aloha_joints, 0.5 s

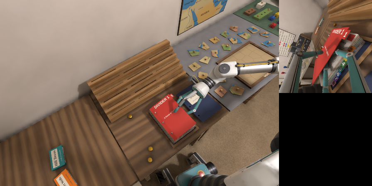R joints 64 61 -83 122 132 -39 106, 401 9 846, -16 91 -39, 5 -38 -92, 20, tips 0 -16 199, 14 8 200, -14 9 199. Torso joints 301. Base. Camera 125 276 1607, 52 -15 -84, -41 -91 -9
[1.122, 1.062, -1.445, 2.123, 2.297, -0.688, 1.852, 0.11, 0.000, -0.016, 0.199, 0.014, 0.008, 0.200, -0.014, 0.009, 0.199, 0.301, 0.000, 0.000, 0.000]

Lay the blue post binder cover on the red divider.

[1.251, 1.169, -1.502, 2.200, 2.106, -0.776, 2.034, 0.11, 0.000, -0.016, 0.199, 0.013, 0.008, 0.199, -0.014, 0.009, 0.199, 0.301, 0.000, 0.000, 0.000]
